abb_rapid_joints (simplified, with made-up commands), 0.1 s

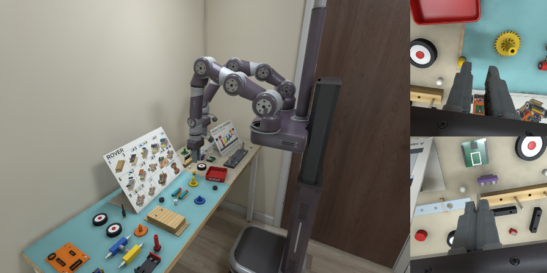R joints -19 53 14 81 0 32 19, 499 -36 169, 0 0 -100, -1 100 0, 5. L joints 0 62 -8 119 -4 7 3, 419 192 126, 0 1 -100, 1 100 1, 20. Torso joints 855. Base. Camera -136 1054 684, 46 -80 -38, -87 -49 -1
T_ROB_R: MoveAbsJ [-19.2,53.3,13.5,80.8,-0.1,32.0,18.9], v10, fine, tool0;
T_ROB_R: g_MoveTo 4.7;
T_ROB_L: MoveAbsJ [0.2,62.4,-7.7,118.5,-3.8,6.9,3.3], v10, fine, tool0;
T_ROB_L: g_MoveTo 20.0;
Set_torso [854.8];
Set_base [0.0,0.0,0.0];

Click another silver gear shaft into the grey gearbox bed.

T_ROB_R: MoveAbsJ [-17.5,47.2,17.6,89.5,-0.2,25.5,17.2], v400, fine, tool0;
T_ROB_R: g_MoveTo 0.4;
T_ROB_L: MoveAbsJ [-2.8,65.3,-9.5,111.1,-1.9,13.0,4.3], v300, fine, tool0;
Set_base [0.2,0.0,0.0];
